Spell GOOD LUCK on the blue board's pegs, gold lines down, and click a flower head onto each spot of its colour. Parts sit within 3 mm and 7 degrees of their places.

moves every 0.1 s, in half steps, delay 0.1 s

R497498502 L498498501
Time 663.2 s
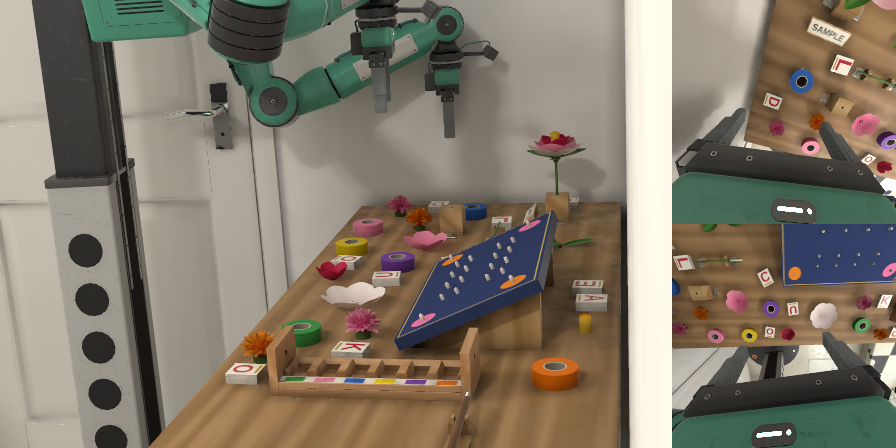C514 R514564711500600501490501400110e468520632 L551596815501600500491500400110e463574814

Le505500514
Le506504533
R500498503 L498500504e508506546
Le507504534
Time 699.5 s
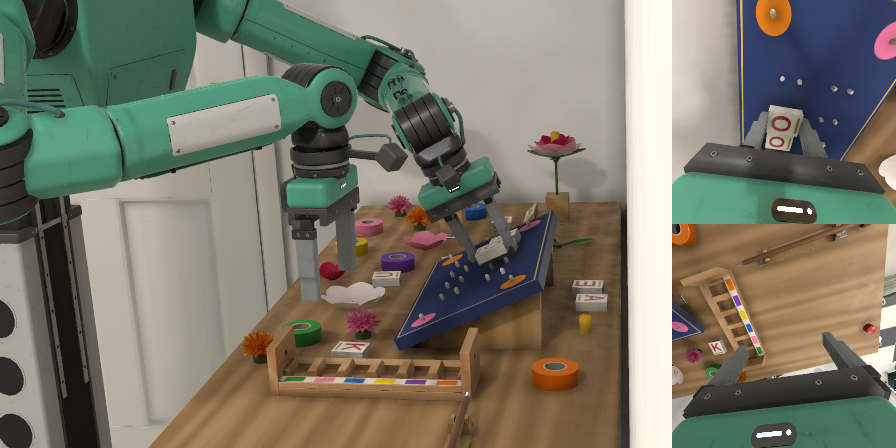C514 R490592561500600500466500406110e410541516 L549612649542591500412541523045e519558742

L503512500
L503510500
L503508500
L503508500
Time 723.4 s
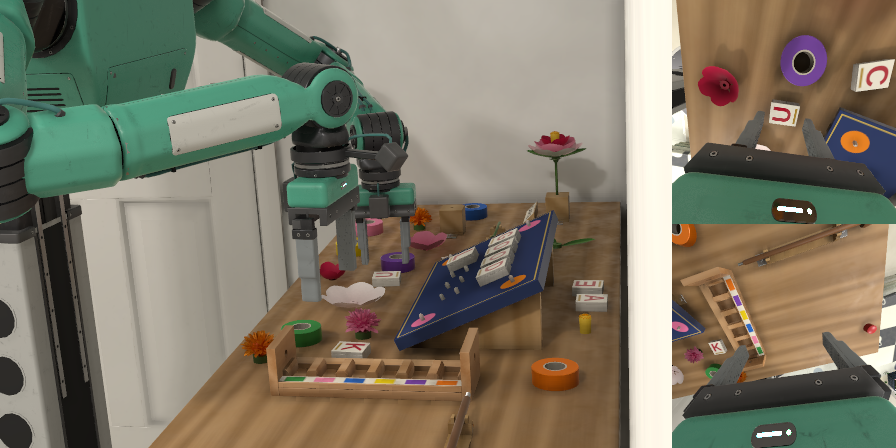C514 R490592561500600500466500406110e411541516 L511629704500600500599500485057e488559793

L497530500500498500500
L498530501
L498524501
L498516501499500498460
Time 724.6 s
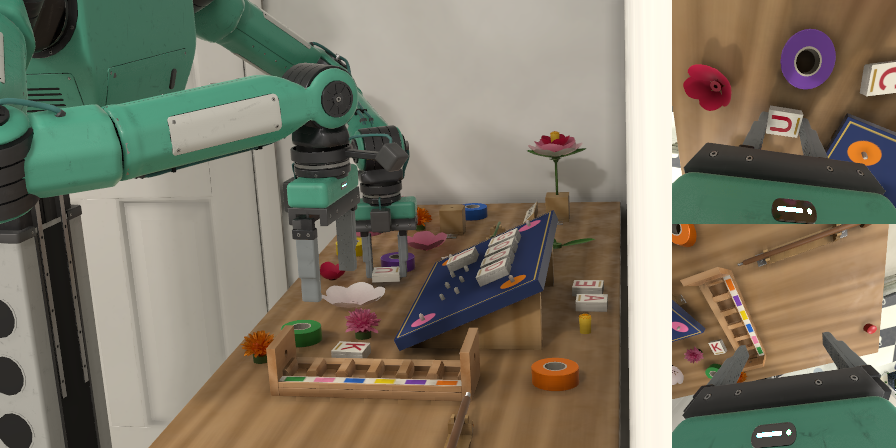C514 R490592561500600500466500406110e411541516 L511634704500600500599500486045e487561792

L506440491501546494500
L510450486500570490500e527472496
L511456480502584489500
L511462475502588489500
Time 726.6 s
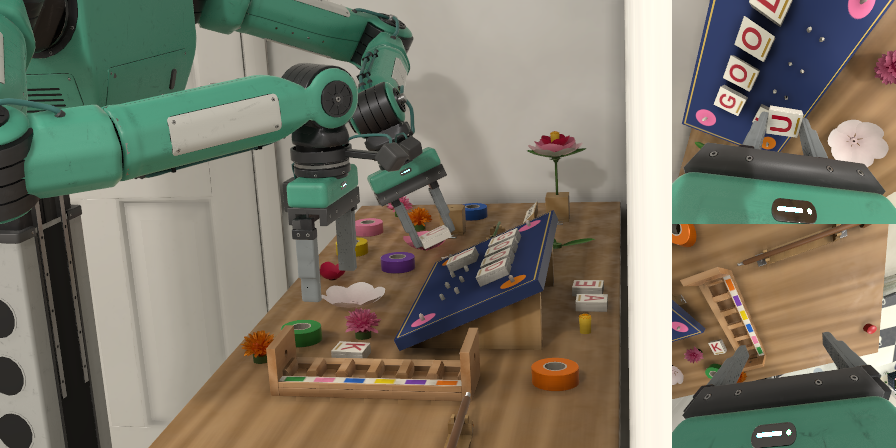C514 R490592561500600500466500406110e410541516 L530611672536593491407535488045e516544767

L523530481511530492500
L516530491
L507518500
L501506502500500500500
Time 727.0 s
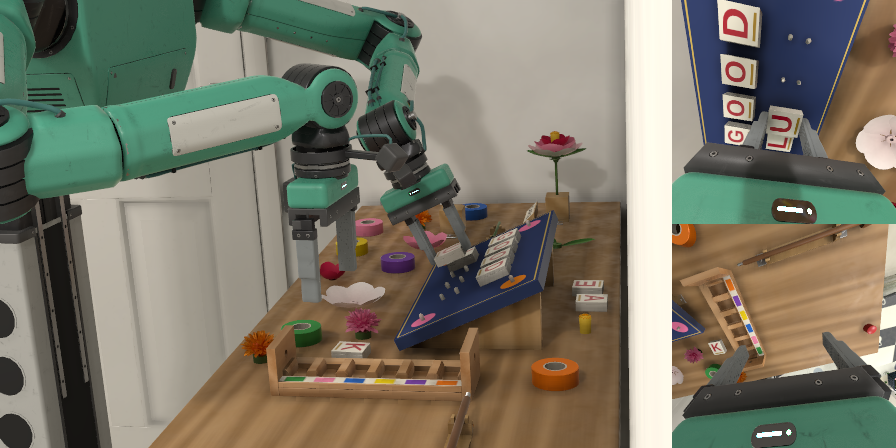C514 R490592561500600500466500406110e410541516 L536618666540591490412541522045e519544762

hold
hold
L500504500
L502512499
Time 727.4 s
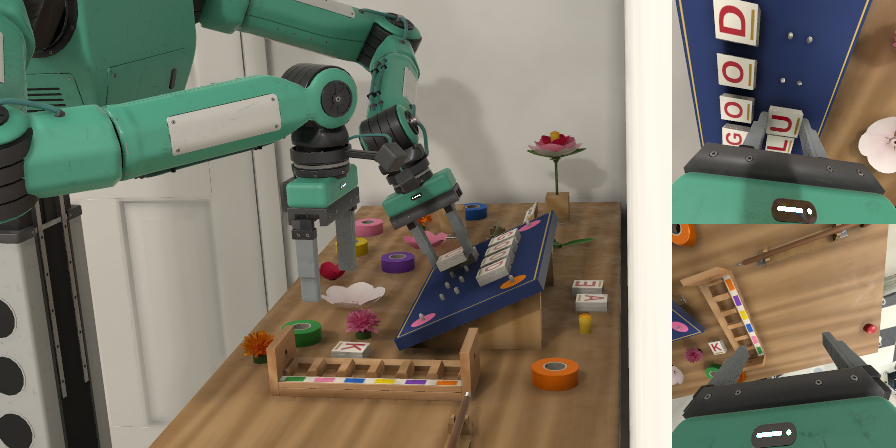C514 R490592561500600500466500406110e410541516 L536619666540591490412541523045e519544761

L503514500
L503512500497502500500
L503510500
L503510500500500500500
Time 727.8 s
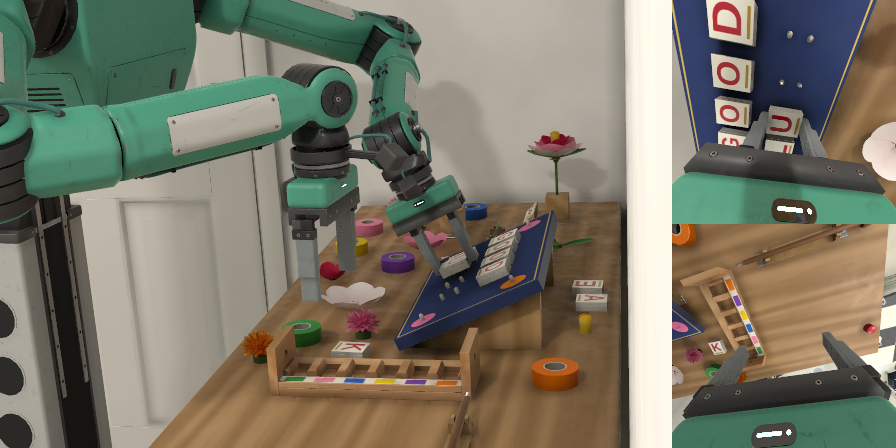C514 R490592561500600500466500406110e410541516 L537622666540591489412541523045e519546761

L503510498
L502506499
L500502500
hold
hold
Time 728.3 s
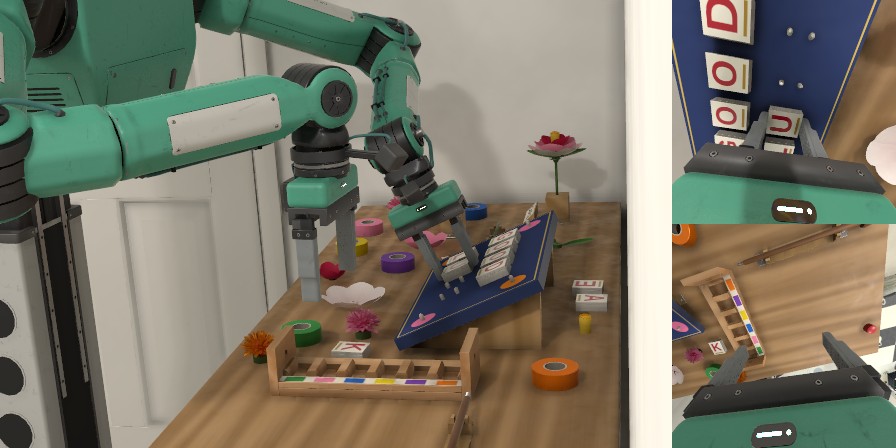C514 R490592561500600500466500406110e410541516 L538624666540591489412541523045e519546760

L498498501500500500500
hold
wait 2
L498498501500500500512
hold
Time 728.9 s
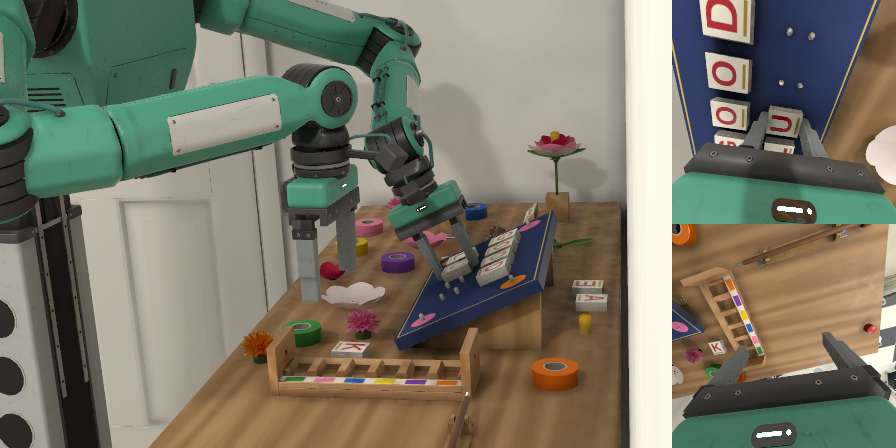C514 R490592561500600500466500406110e410541516 L538624666539591490412541523045e519546760

hold
hold
hold
L496490501
L490478503499500498500
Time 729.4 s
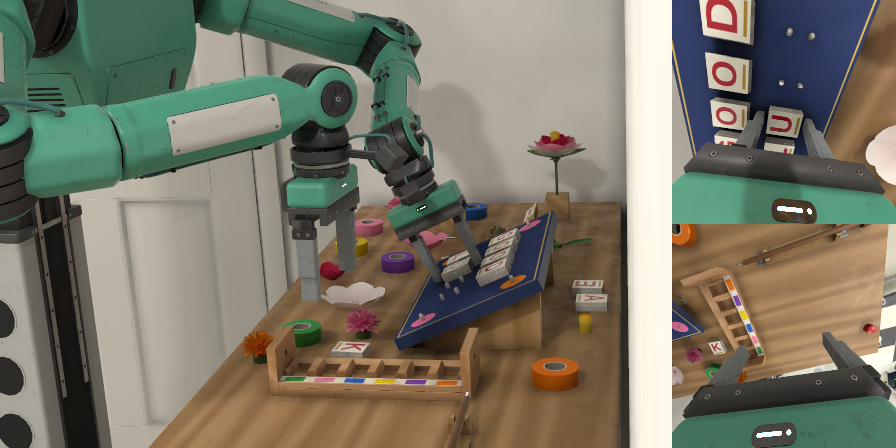C514 R490592561500600500466500406110e410541516 L537624666539591490412541523057e519546760

L481458511498498501500
L475440520498496504500
L480444544500492510500
L492460572499484516500
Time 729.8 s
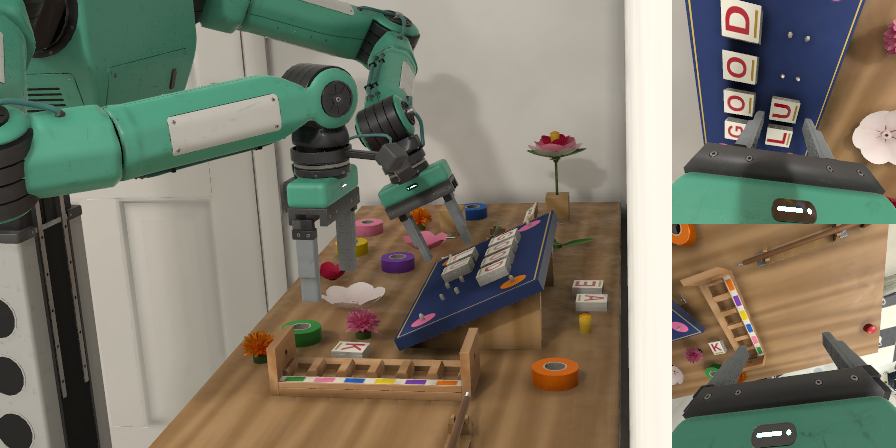C514 R490592561500600500466500406110e410540516 L534614668538592489410540521057e518543764

L507482600497478524500
L517498618498474528500e459458591
L522508627501470529500
L522512624501470529500
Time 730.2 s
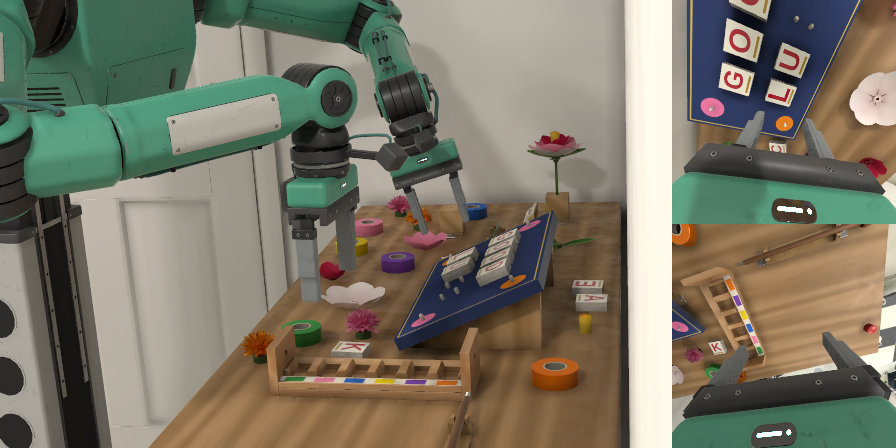C514 R490591561500600500466500406110e410540516 L536611690523597493403523505057e512536780

L521522620504470529500
L521534613505472528500
L518552588505478521500
L510568559504486512500
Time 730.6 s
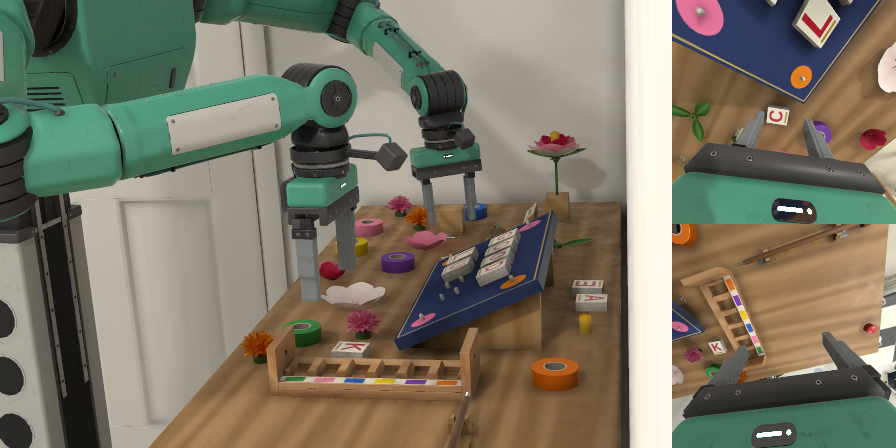C514 R490592561500600500466500406110e410540516 L540616712505600498401505486057e503531794

L502562530
L501544512e507510490
L500520500e509502491
L499506498e504504495
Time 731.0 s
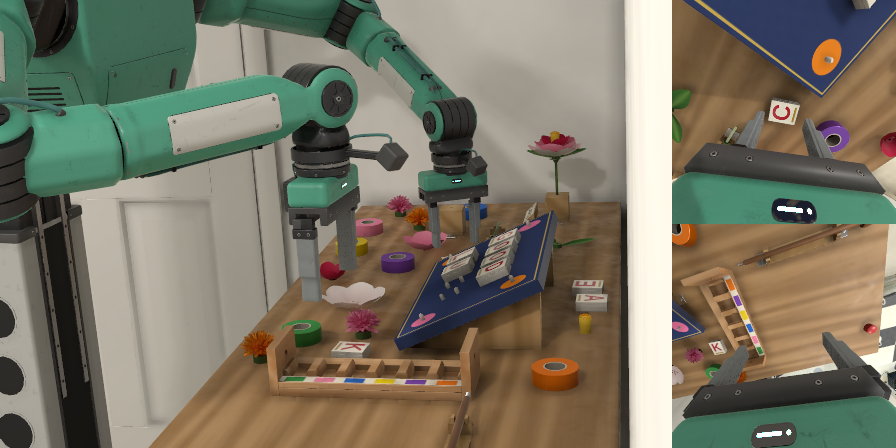C514 R490592561500600500466500406110e410540516 L542629720500600500402500480057e502533794

L497500500
hold
hold
L498506501500502500500
L498520501500506500500
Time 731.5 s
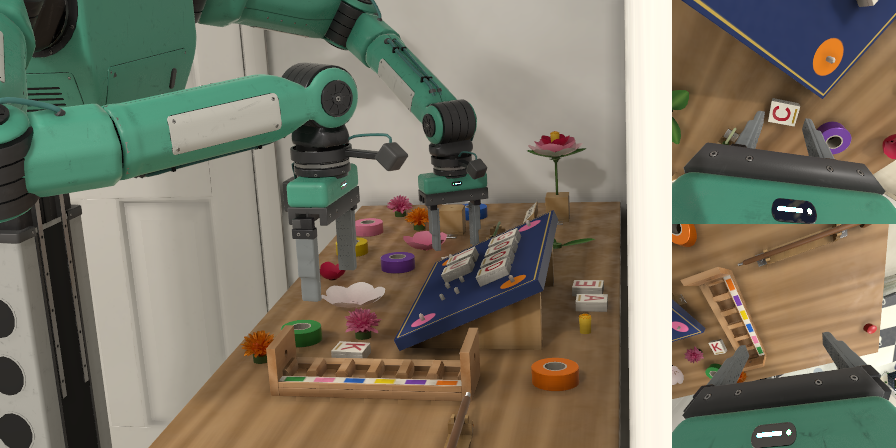C514 R490592561500600500466500406110e410540516 L542629720500600500402500480057e502534794

L498530501
L497532500
L497526502
L498516501499500498460
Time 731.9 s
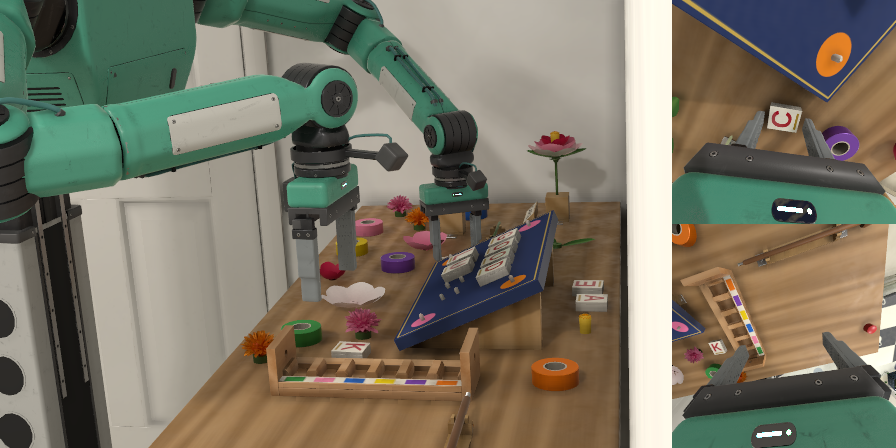C514 R490592561500600500466500406110e410540516 L542635720500600500401500483057e502536792

L498508501499500498460
L497502500500500500460
L497500500500500500490
L497500500500500500490
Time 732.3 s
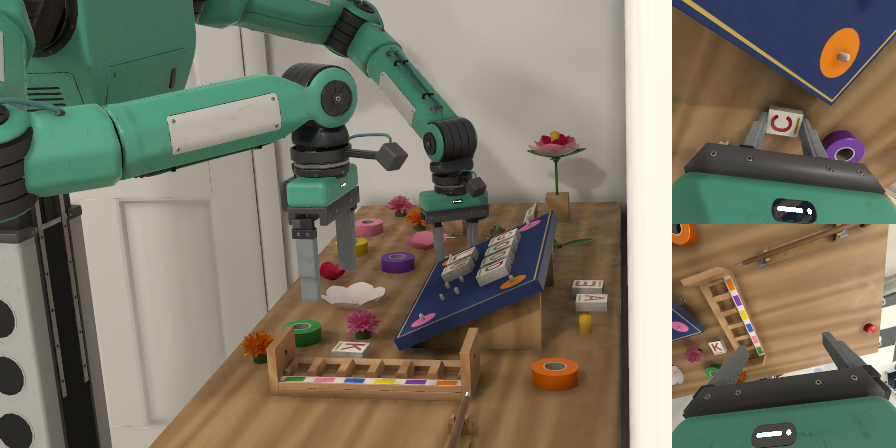C514 R490592561500600500466500406110e410540516 L542637720500600500401500483045e502537792

L498486501500500500490
L497468500
L497434492499502498500
L493406480499506496500
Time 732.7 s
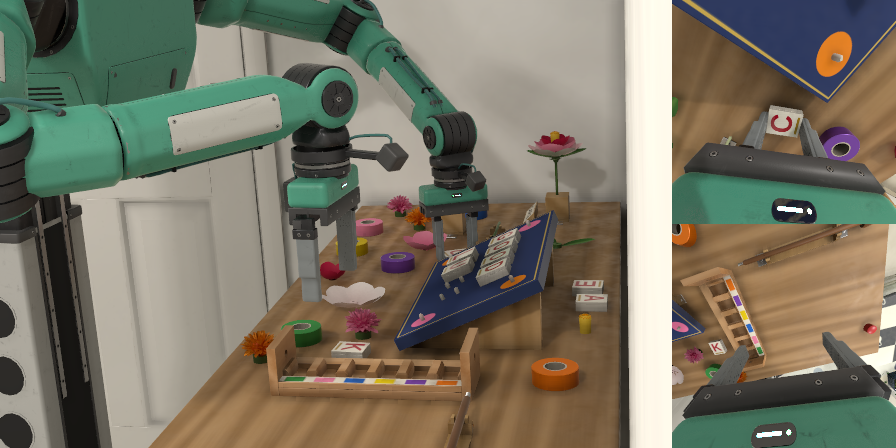C514 R490592561500600500466500406110e410540516 L542633720500600500401500483045e502536793

L488400449499512488500e510470500
L481414415497518482500e525484480
L477444384497522478500e541510451
L472468370497524475500e551526430
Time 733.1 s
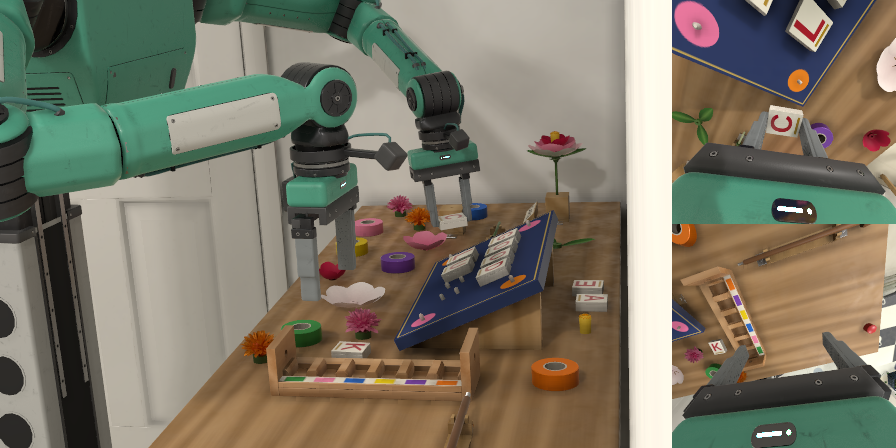C514 R490592561500600500466500406110e410540516 L539614707510599497401510493045e504531793

L470482364499524474500e557534411
L470486364499524474500e556536399
L470490364499524474500e552538387
L473492365501524474500e548536378
